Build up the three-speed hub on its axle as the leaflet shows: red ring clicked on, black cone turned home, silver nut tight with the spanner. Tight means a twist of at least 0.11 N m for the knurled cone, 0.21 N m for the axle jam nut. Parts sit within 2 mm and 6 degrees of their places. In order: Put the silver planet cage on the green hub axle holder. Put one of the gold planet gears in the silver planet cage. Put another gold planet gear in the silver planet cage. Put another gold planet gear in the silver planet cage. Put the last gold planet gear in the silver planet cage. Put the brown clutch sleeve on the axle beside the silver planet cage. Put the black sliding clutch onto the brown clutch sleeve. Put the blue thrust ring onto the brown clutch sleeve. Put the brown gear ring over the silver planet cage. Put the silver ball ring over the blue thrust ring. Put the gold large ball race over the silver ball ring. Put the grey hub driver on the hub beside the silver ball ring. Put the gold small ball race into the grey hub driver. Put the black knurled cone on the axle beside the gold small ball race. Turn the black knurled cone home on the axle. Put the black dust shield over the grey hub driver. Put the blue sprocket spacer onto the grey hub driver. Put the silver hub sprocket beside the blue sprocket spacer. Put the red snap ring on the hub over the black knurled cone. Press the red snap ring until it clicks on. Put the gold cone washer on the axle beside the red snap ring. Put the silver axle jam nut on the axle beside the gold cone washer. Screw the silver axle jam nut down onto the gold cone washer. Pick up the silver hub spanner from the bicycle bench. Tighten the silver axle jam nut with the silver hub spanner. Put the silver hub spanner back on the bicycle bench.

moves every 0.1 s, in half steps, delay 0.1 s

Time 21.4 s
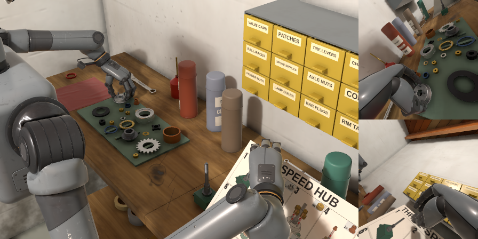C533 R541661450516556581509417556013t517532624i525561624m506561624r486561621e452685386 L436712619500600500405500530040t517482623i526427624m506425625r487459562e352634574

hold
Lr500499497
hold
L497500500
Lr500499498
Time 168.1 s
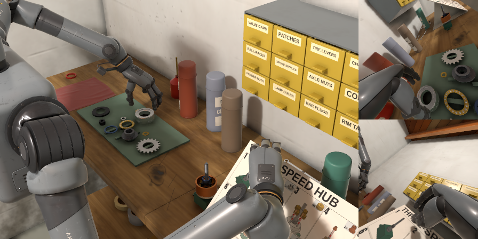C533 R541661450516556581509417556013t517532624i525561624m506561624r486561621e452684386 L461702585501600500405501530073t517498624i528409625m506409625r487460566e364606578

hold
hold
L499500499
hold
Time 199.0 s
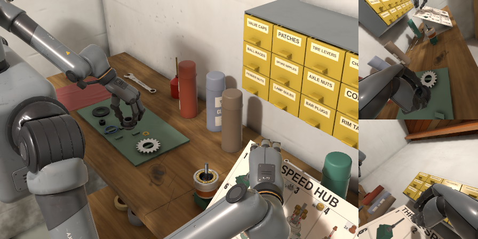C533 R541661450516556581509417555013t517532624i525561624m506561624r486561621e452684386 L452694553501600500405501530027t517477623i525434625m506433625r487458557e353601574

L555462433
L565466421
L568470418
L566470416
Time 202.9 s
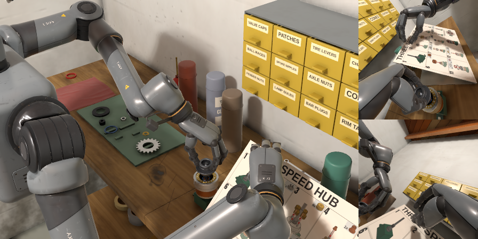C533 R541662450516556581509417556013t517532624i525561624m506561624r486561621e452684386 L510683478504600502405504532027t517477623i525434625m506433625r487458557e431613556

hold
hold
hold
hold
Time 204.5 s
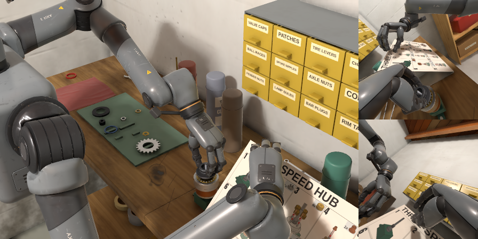C533 R541661450516556581509417556013t517532624i525561624m506561624r486561621e452684386 L510686478499600497435502576027t517477623i525434625m506433624r486457556e432605553

L496508499499538501500
L494508497499536501500
L494506497499522501500
hold
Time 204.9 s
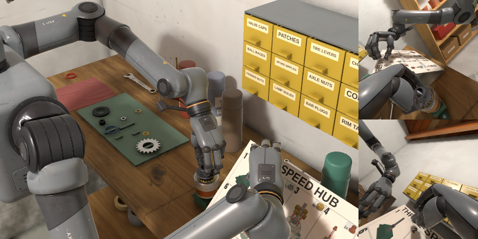C533 R541662450516556581509417556013t517532624i525561624m506561624r486561621e452684386 L510686478498600497459502591027t517477624i525434625m506434624r486457556e433614553

L496506499501502501500
hold
hold
L496500499
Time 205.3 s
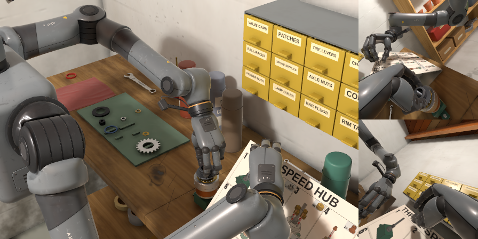C533 R541662450516556581509417556013t517532624i525561624m506561624r486561621e452684386 L510687478498600497462502592027t517477624i525434625m506434624r486457556e434615552

L494496500
L496492499
L496490499
L496490499
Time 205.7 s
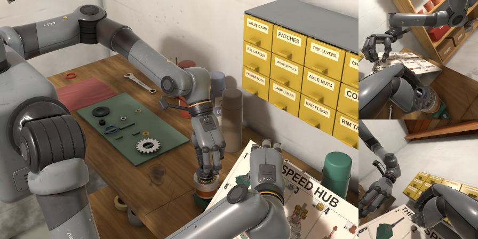C533 R541662450516556581509417556013t517532624i525561624m506561624r486561621e452684386 L510686478498600497462502592027t517477624i525434625m506433624r486457556e433614552

hold
hold
hold
hold
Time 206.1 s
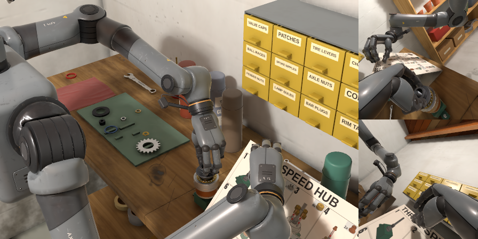C533 R541662450516556581509417556013t517532624i525561624m506561624r486561621e452684386 L510685478498600497462502592027t516477624i525434625m506433624r486457556e433614552

L496496499503500503500
L497498500506496506500
L497498500504484504500
L497498500501470501500e496460501
L496500501500464500500
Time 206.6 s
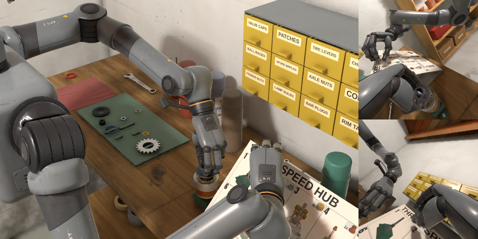C533 R541662450516556581509417555013t517532624i525561624m506561624r486561621e452684386 L510685478495600499457499590027t516477624i525434625m506433625r486457556e434612551

L496500501500462500500
L497502500500462500500
L497502500500462500500
L496500499500462500500
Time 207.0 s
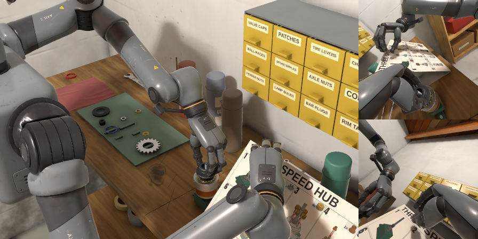C533 R541662450516556581509417555013t517532624i525561624m506561624r486561621e452685386 L510686478496600498434498575027t517477624i525434625m506433625r486457556e433602551

L496502499500462500500
L496502501500462500500
L496502501499462501500
L494504500499460501500
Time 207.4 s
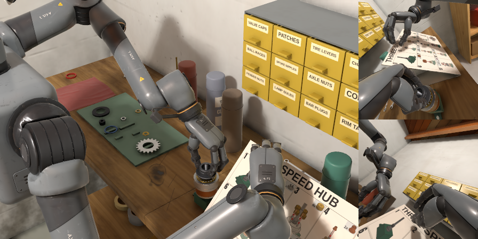C533 R541662450516556581509417555013t517532624i525561624m506561624r486561621e452685386 L510686478496600498416498554027t517477624i525434625m506433625r486457556e433599550

L494504500499464499500
L496504501499478499500
hold
hold
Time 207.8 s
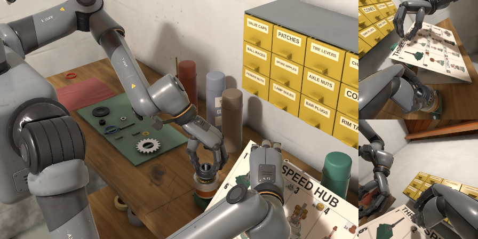C533 R541662450516556581509417555013t517532624i525561624m506561624r486561621e452685386 L510686478497600496406499533027t517476624i525433626m506433624r486457556e432605552

L496500499
L496494499
L496490499
L496488499
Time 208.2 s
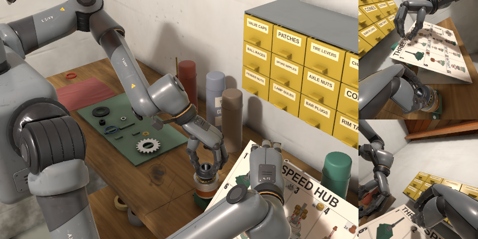C533 R541662450516556581509417556013t517532624i525561624m506561624r486561621e452685386 L510686478497600496405498532027t517476624i525433626m506433625r486457556e433605552

hold
hold
hold
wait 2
L494496500497498500500
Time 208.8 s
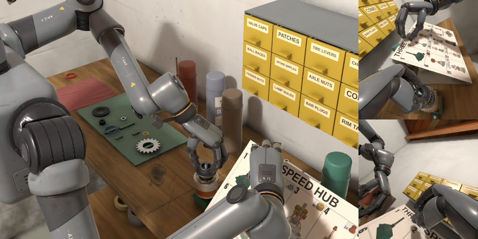C533 R541662450516556581509417556013t517532624i525561624m506561624r486561621e452685386 L510685478497600496405498532027t517476624i525433626m506433625r486457556e432604553

L496498501494502500500
L497498500496516501500
L496500499499530501500
L496500499500536500500
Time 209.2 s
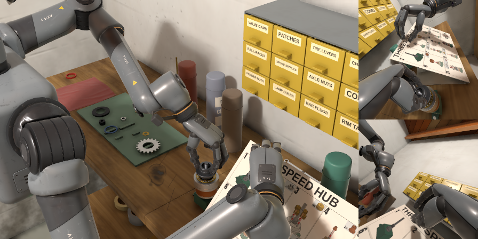C533 R541662450516556581509417556013t517532624i525561624m506561624r486561621e452685386 L510685478496600494408499539027t517476624i525433626m506433625r486457556e432604553

L496500499500538500500
L496500499500538500500
L496502499500536500500
L496502499500536500500
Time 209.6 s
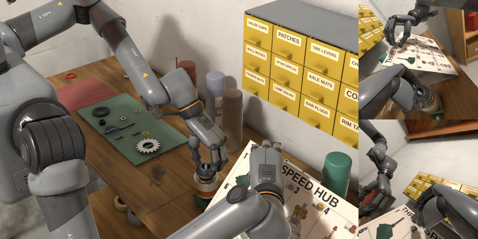C533 R541662450516556581509417556013t517532624i525561624m506561624r486561621e452685386 L510686478495600495423499564027t517476624i525433626m506433625r486457556e433598550

L496502499500538500500
L496502499500538500500
L496502499501538501500
L496502499501538501500e511542494
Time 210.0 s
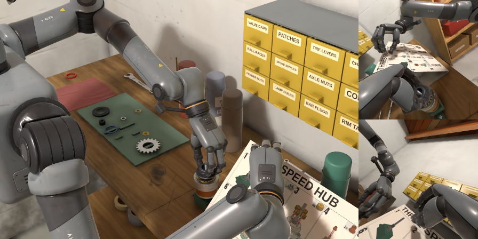C533 R541662450516556581509417556013t517532624i525561624m506561624r486561621e452685386 L510687478494600497444499583027t517476624i525433626m506433625r486457556e434606551

L494502497501534501500
L496500499500522500500
hold
hold
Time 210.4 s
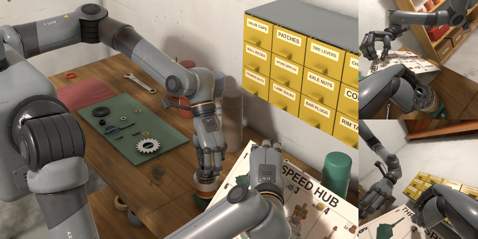C533 R541662450516556581509417556013t517532624i525561624m506561624r486561621e451684386 L510687478493600498462499593027t517476624i525434626m506433625r486457556e435613550

Lt504482495i499512496m500508498
L496500499501496501500
L496500499501484501500
L496502501500470500500
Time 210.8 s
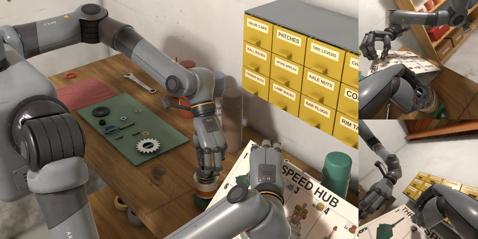C533 R541662450516556581509417556013t517532624i525561624m506561624r486561621e451684386 L510687478493600498460499592027t517477624i525434625m506434625r486457556e435613550

L496502501500464500500e494456503
L496502499500462500500
L497502500500462500500
L497502500500462500500
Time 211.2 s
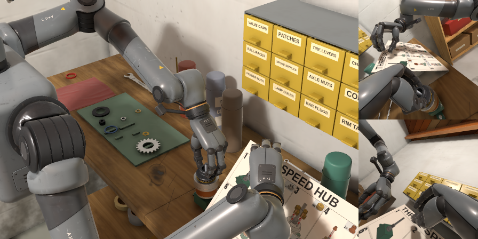C533 R541662450516556581509417556013t517532624i525561624m506561624r486561621e452684386 L510688478494600497437499578027t518477623i525434625m506433625r486457556e434605550

L496502499500462500500
L494502500499466501500e501466484
L494502500499478501500e500482492
hold
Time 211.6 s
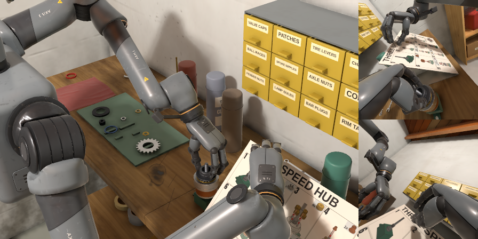C533 R541662450516556581509417555013t517532624i525561624m506561624r486561621e452684386 L510688478495600495420498560027t518476623i525433625m506433625r486457556e435595547

hold
hold
Lt501491498i500507498m500504499
Lt500501500i500501500m500501500
Li500499500m500499500
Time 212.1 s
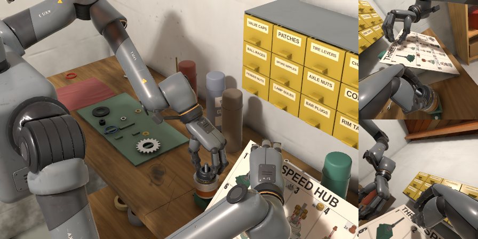C533 R541662450516556581509417556013t517532624i525561624m506561624r486561621e452684386 L510688478495600495419499558027t518476623i525433625m506433625r486457556e435594546

Lt500502500i500498500m500498500
L496500499i500498500
Lt500503500i500497500m500499499
Lt500504500i501493499m500495499r500502504
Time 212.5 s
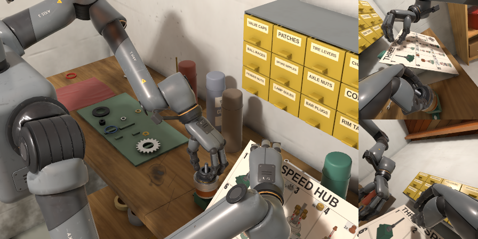C533 R541662450516556581509417556013t517532624i525561624m506561624r486561621e452684386 L510689478495600495419498558032t517478623i526431625m506430625r486457556e435594546

Lt500502500i501494499m500494499r500503506
Li500496499r500502508
Li500499500m500499500
L500488500m500501500r500500505
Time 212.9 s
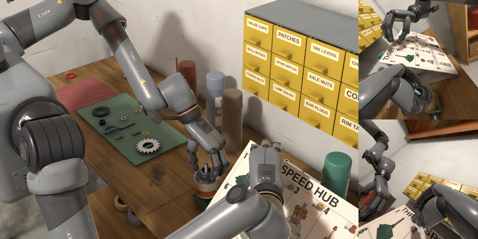C533 R541661450516556581509417556013t517532624i525561624m506561624r486561621e452684386 L509689478495600495419498558040t517481623i526425624m506424624r487460562e435594546

L500466500i500501500
L500450500
L500442500t499500500e486458494
L499448499e486464497
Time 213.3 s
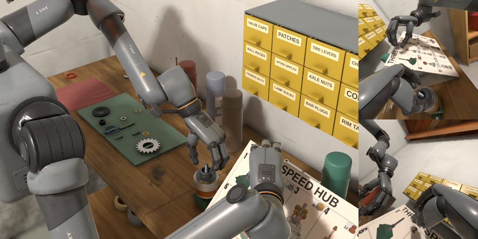C533 R541662450516556581509417556013t517532624i525561624m506561624r486561621e452684386 L510682478495600495419499558039t517481623i526425624m506425624r487460566e433589546

L499462499e489476500
L500478500
L501492501500500500500
hold
